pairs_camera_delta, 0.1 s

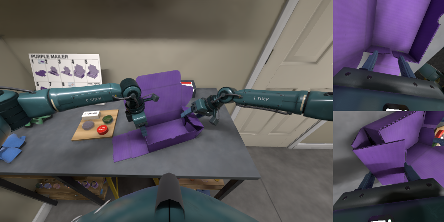R 113 28 623, -59 42 69, -80 -19 -57, 71. L -106 77 563, 7 71 70, 35 64 -68, 57. Base. Head 1 43. Camera 518, 0 -73 -68

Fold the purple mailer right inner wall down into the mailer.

R: position x=-12 y=-4 z=-4 rotation rx=+1.0 ry=+0.4 rz=+0.3 grip=-1 | L: position x=-1 y=+17 z=+11 rotation rx=-1.5 ry=-0.1 rz=+0.5 grip=+3 | base forward=+0 left=+0 turn_left=+0.0 | head pan=-0.1 tilt=-0.2
